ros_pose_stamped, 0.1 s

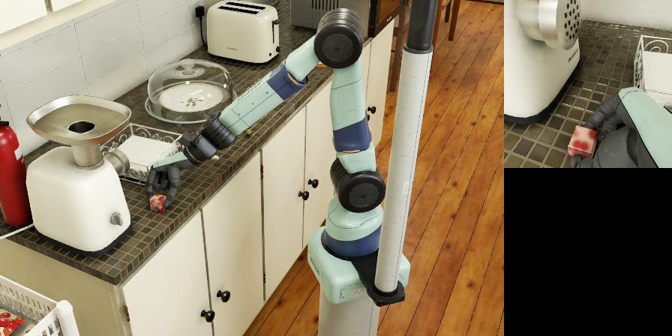R 159 479 27, -41 40 -82, 70 72 0, 17, tips 15 24 124, 16 68 125, 6 44 72, -10 40 64, -21 39 57. Camera -1044 551 894, 81 -21 -55, -27 -96 -3
pose: {position: {x: 0.1585, y: 0.4791, z: 0.0270}, orientation: {x: -0.358, y: -0.884, z: -0.113, w: 0.278}}
gripper: {position: 0.0173}
thumb: {thumb_x: 0.0152, thumb_y: 0.0237, thumb_z: 0.1241}
index: {index_x: 0.0156, index_y: 0.0681, index_z: 0.1253}
middle: {middle_x: 0.0061, middle_y: 0.0437, middle_z: 0.0720}
ring: {ring_x: -0.0099, ring_y: 0.0403, ring_z: 0.0636}
little: {little_x: -0.0210, little_y: 0.0389, little_z: 0.0574}

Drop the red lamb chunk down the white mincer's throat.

pose: {position: {x: 0.1614, y: 0.4761, z: 0.0460}, orientation: {x: -0.354, y: -0.886, z: -0.112, w: 0.279}}
gripper: {position: 0.0019}
thumb: {thumb_x: 0.0153, thumb_y: 0.0316, thumb_z: 0.1224}
index: {index_x: 0.0156, index_y: 0.0606, index_z: 0.1235}
middle: {middle_x: 0.0061, middle_y: 0.0437, middle_z: 0.0690}
ring: {ring_x: -0.0099, ring_y: 0.0403, ring_z: 0.0606}
little: {little_x: -0.0200, little_y: 0.0389, little_z: 0.0544}
